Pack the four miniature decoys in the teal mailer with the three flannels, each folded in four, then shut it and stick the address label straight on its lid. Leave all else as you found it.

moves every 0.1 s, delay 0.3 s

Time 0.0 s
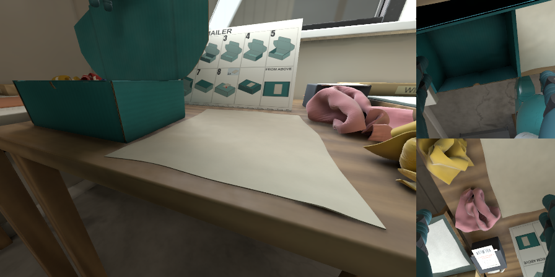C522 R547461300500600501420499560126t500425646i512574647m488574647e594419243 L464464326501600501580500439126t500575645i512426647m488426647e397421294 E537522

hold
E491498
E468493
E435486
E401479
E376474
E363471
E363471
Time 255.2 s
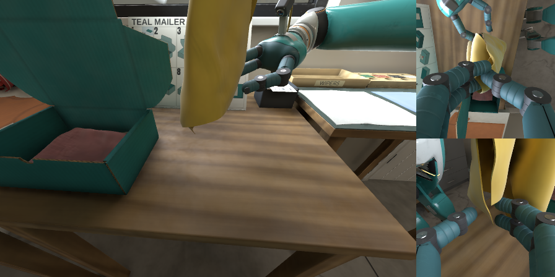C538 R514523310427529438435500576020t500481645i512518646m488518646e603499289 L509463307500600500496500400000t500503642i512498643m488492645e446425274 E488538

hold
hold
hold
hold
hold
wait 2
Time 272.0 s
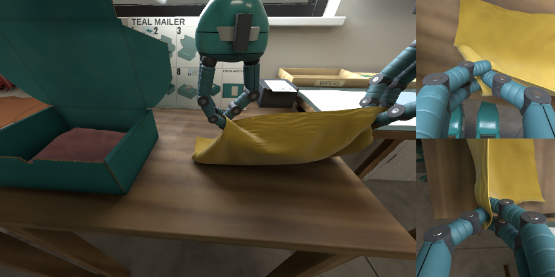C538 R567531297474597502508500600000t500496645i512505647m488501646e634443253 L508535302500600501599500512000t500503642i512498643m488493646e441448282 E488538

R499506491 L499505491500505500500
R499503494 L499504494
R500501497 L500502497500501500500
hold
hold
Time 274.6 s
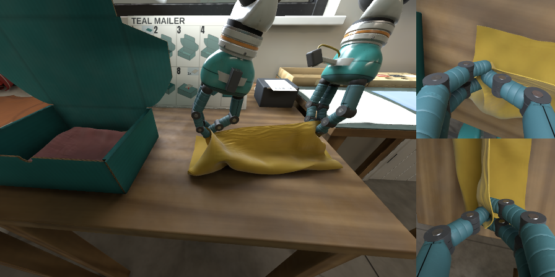C538 R560547315480593470498530595000t500496645i512505648m488501646e622476280 L502548313473596502596526509000t500503642i512498643m488493646e457458283 E488538

R505512511495498500500 L505510509501500506500
R508512510497499499500 L508510508501500505500
R510510506 L510509506501500503500
R511508503500500500500 L511507504
R510506502 L508506501
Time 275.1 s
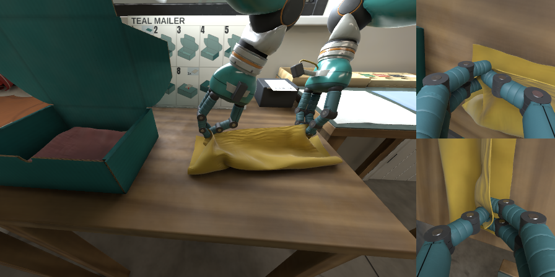C538 R561553321481589459495541591000t500496645i512505648m488501646e614483286 L503553319462592503592538510000t500503642i512498643m488493646e468466281 E488538

R507503501 L506504501
R503501501
hold
hold
hold
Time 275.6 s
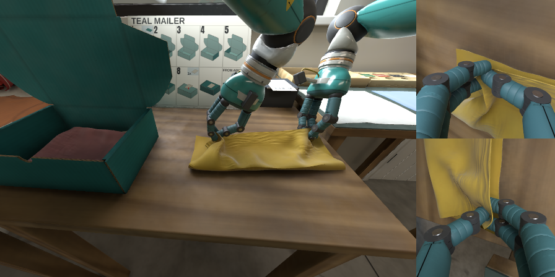C538 R563556323481589458495542591000t500496645i512505648m488501646e611484287 L504556322459591504591540510000t500503642i512498643m488493646e473472278 E488538

R500500500499500500500t500519489i500484491m500486492 Lt500489494i500507496m500512494
Rt500505496i500496496m500499497 Lt500500499i500497500m500502498
Rt500488500i500510499m500511500 Lt500514503i500485503m500490501
Rt500482501i500515499m500516500 Lt500518503i500485502m500486501
Rt500479501i500516499m500522501 Lt500520503i500484502m500485501
Rt500487501i500510500m500516501 Lt500510501i500491501m500491500
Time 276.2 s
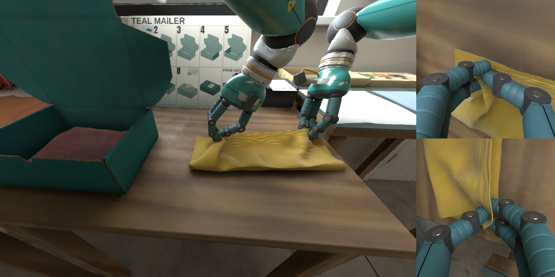C538 R566557323482588457495543590000t500496645i512506647m488501646e614485286 L508557321460591504591540510000t500504642i512497644m488493646e477473277 E488538

Rt500496500i500504500m500508500 Lm500497500
Rm500501500
Rm500499500 Lt500500501
Rt500501500
Lt500501501
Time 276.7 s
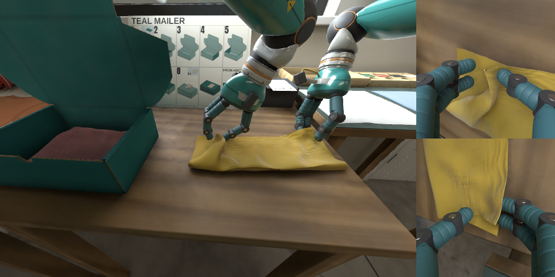C538 R566557323482589457495543590029t500476646i512521646m488522646e614485286 L507557321459591504591540510026t500522645i512480646m488479646e477473277 E488538

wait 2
R501496503t500499500i500501500m500501500 L498495501499500499500t500505501i500496500m500497500
R501492507501500500500 L497490502499500498500t500507500i500495500m500496500
R501487511503500500500 L498484501500500496500t500509500i500492500m500492500
R502484512504500500500 L501481499499501493500t500506499
R503480512507500500500 L505481497499502491500t500503500
R504480511510500501500t500496500i500504500m500505500 L511484494498502490500t500503500i500496500m500496500
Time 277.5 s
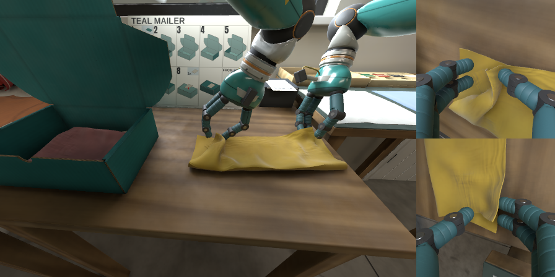C538 R563555325481589458495542591028t500477646i512522646m488522646e610483287 L504554322461592503592539510031t500525646i512477646m488477646e472470279 E488538

R505479509511500501500t500494500i500506500m500506500 L515488491498502490500t500504500i500495500m500495500
R506480508511501500500 L518491491499502490500t500503500m500496500
R506481507511502500500 L520496492499502490500
R506482505510502501500 L520500492499502491500
R506483505509502501500 L521503491499502492500
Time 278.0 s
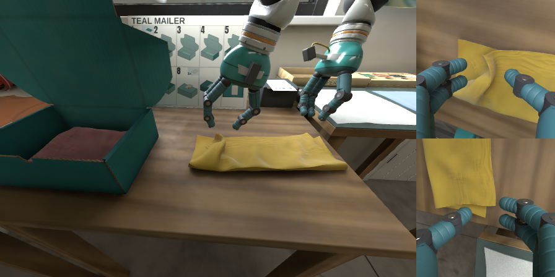C538 R568546331481594471494529596034t500474646i512525646m488525646e617478285 L511546319476597502597524506045t500532646i512470646m488469646e466462282 E488538

R507483505509503500500e511482487 L521503491499502493500
R507483505509503500500 L522504491499502493500
R507483505508502500500t500497500i500503500m500503500 L521505492499501493500
R506487504506502500500 L517511492499501495500
R505487505504501501500 L512511496500501496500
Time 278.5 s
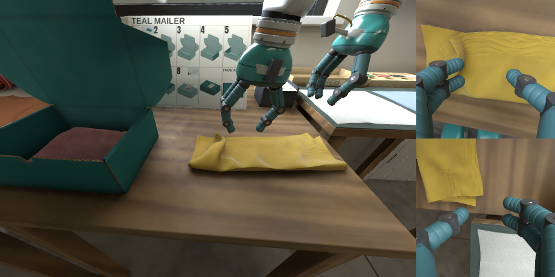C538 R571536334480597490498510599040t500471646i512528646m488528646e624470279 L523546314491600501600509502049t500534645i512467646m488467646e465462282 E488538

R503491504 L507510498
R502495503501500500500 L504509498
hold
R500499500
hold
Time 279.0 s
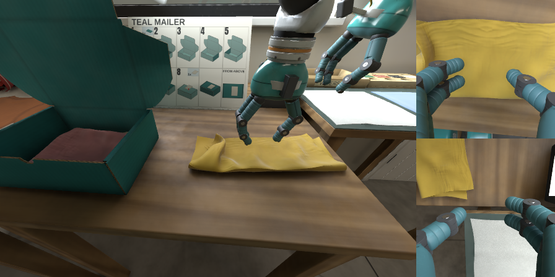C538 R574529337479598500501500600046t500468646i512531646m488530647e627465275 L531551311500600500600500501049t500534645i512467646m488467646e467466281 E488538

hold
L499502500
L498505500
L498508500
L497510501
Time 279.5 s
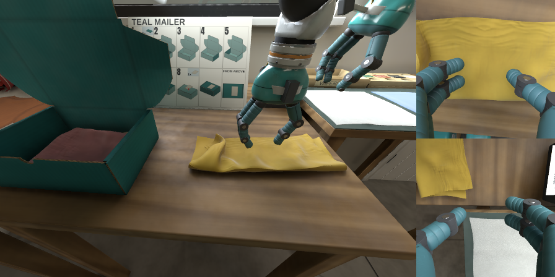C538 R574529337479598501501500600046t500468646i512531646m488531647e627465274 L531552311500600500600500501049t500534645i512467646m488467646e468467281 E488538

L498510500
L498510500
L499509500
L500509500
L501507500
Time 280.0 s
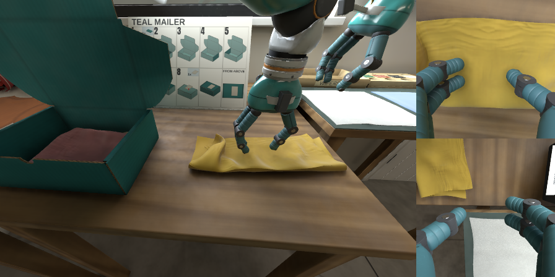C538 R574529337479598500501500600046t500468646i512531646m488531647e627465274 L530557311500600500600500501049t500534645i512467646m488467646e467470281 E488538

L500505500
Lt500501500
hold
hold
Lt500501501
Lt500497501i500504501m500504501
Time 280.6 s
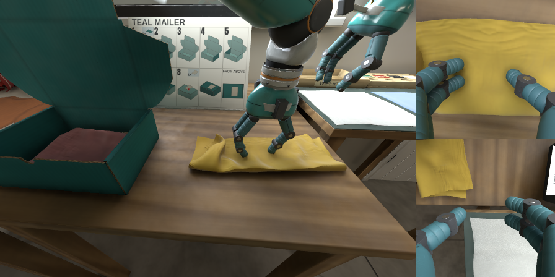C538 R574529337479598500501500600046t500468646i512531646m488531647e627465275 L530560311500600501600500501049t500533645i512467646m488467646e468472280 E488538

Lt500496500
Lt500495500i500505500m500505500
Lt500495500i500506500m500505500
Lt500495500m500505500
Lt500495500i500505500m500505500
L500504499t500495500i500505500m500505500
Lt500495500i500505500m500505500
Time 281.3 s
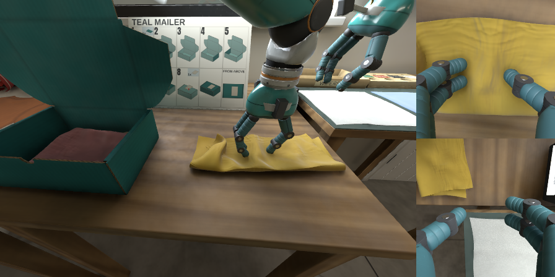C538 R574529337479598500501500600046t500468646i512531646m488531647e627465275 L530559311500600501600500501042t500530645i512471647m488471647e468472280 E488538

Lt500495500i500505500m500505500
Lt500495500i500505500m500505500
Lt500495500i500505500m500505500
Lt500495500i500505500m500505500
Lt500496500i500505500m500505500
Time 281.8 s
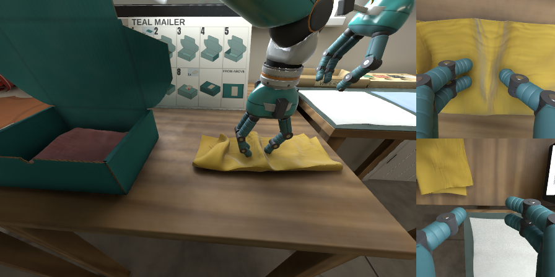C538 R574529337479598500501500600046t500468646i512531646m488531647e627465275 L530559311500600501600500501030t500524645i512477647m488476646e468472280 E488538

Lt500496500i500505500m500504500
Lt500496500i500505500m500504500
Lt500496500i500505500m500504500
Lt500496500i500505500m500504500
Lt500501500i500505500m500505500
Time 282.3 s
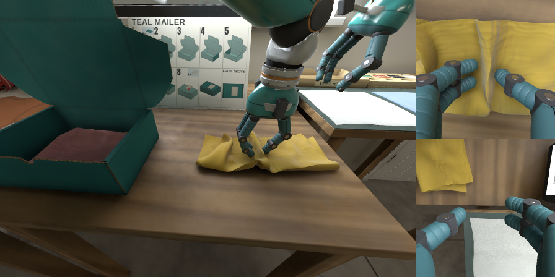C538 R574529337479598501501500600046t500468646i512531646m488531647e627465275 L530559311500600501600500501019t500519645i512484647m488482646e468472280 E488538

Lt500501500i500505500m500505500
Li500505500m500505500
Li500505500m500505500
Li500505500m500505500
Li500506500m500505500
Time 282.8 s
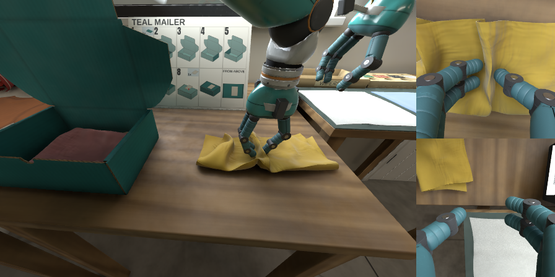C538 R574529337479598501501500600046t500468646i512531646m488531647e627465275 L530559311500600501600500501014t500519645i512489647m488487647e468472280 E488538

Li500506500m500505500
Li500506500m500506500
Li500506500m500506500
Lm500506500
Lm500506500
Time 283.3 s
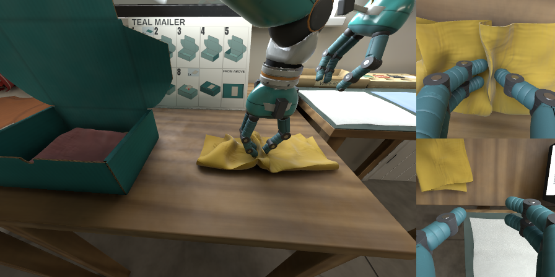C538 R574529337479598501501500600046t500468646i512531646m488531647e627465275 L530559311500600501600500501009t500519645i512495647m488492647e468472280 E488538

Lt500492497i500506497m500506497
Lt500483493i500512493m500511493
Lt500476489i500517490m500515491
Lt500479491
hold
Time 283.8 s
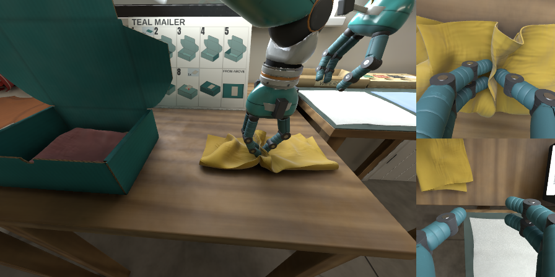C538 R574529337479598500501500600046t500468646i512531646m488531647e627465275 L530560311500600501600500501001t500518645i512501646m488499646e468472280 E488538

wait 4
L499495499
L499486499
L499474499
L499468499
L497465498
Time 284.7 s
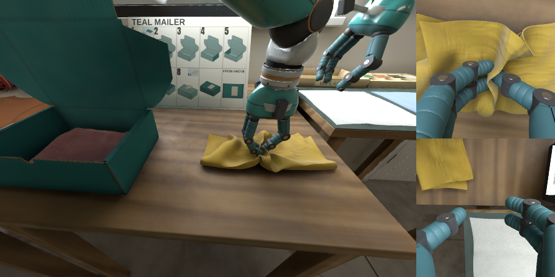C538 R574529337479598500501500600046t500468646i512531646m488531647e627465275 L530559311500600501600500501000t500514644i512501646m488501644e468472280 E488538

L495465496
L493465495e488472501
L492466495499501500500
L490467495
L489468494
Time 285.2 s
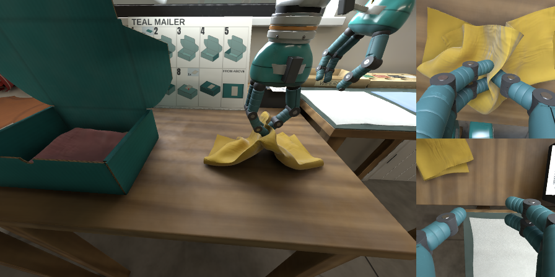C538 R574529337479598501501500600046t500468646i512531646m488531647e627465274 L529543310500600501600500501000t500514644i512501646m488501644e463460282 E488538

L485470494500501500500
L480474495
L475477495499502500500
L472480495
L470484494499502501500
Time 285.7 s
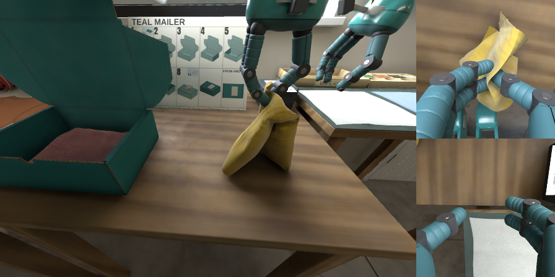C538 R574529337479598500501500600046t500468646i512531646m488531647e627465274 L523525306500600501600500499000t500514644i512501646m488501644e454447282 E488538

L469486494
L468486495500502500500
L468486496500502500500
L470488495499502500500e472489491
L474490495499502500500
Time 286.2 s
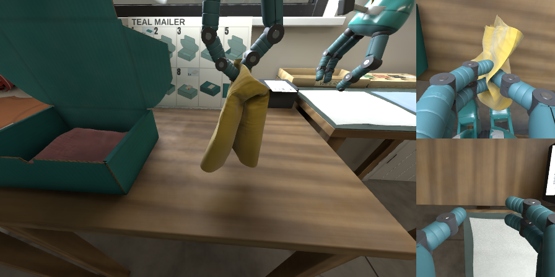C538 R574529337479598500501500600046t500468646i512531646m488531647e627465274 L508515304500600500600500496000t500514644i512501646m488501644e439439280 E488538

L480491497
L487494498
L494497499
hold
hold
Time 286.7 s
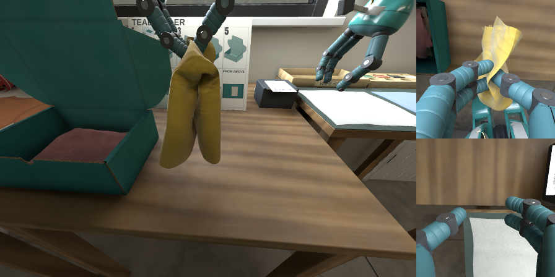C538 R574529337479598501501500600046t500468646i512531646m488531647e627465274 L493508301500600500600500492000t500514644i512501646m488501644e424434275 E488538

hold
hold
hold
hold
hold
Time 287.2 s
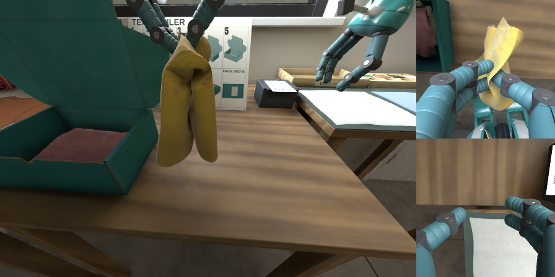C538 R574529337479598500501500600046t500468646i512531646m488531647e627465274 L491508301500600500600500492000t500514644i512501646m488501644e423434275 E488538

hold
hold
hold
hold
hold
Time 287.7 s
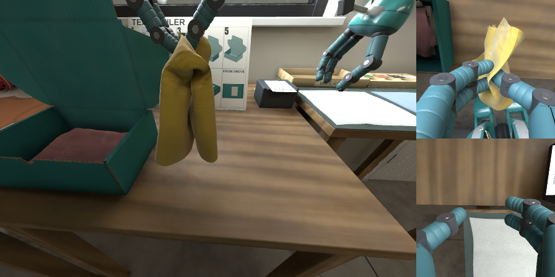C538 R574529337479598500501500600046t500468646i512531646m488531647e627465274 L491508301500600500600500492000t500514644i512501646m488501644e423434275 E488538

hold
hold
hold
hold
hold
